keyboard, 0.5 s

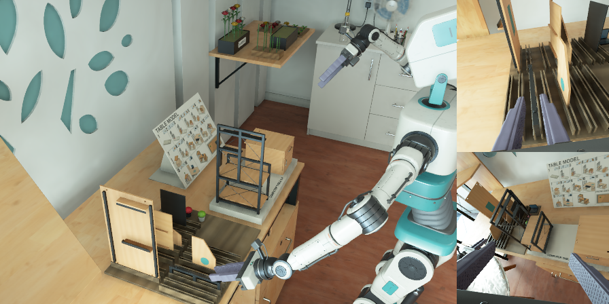R 386 745 1751, -69 66 -31, 16 55 82, 128. L -16 1152 1114, -79 50 35, 40 -1 92, 26. Base. Camera 1248, 1 52 85, 100 -2 0

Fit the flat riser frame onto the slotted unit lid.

L> a45 f28 w19 l1
